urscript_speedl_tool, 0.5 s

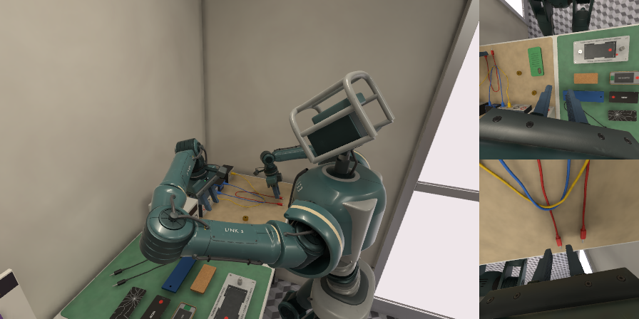R 216 712 1095, 32 94 -9, 26 1 97, 27. L -78 488 688, 29 95 12, -54 26 -80, 28. Base. Camera 775, 1 43 90, 100 -3 0

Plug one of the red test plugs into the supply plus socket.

speedl(in_tool([0.006, 0.000, 0.084, 0.00, 0.00, 0.04]), a=5) # right
rq_move(193) # right
speedl(in_tool([0.000, 0.000, 0.000, 0.00, 0.00, 0.00]), a=5) # left
rq_move(189) # left
set_base([0.000, 0.000, 0.000])
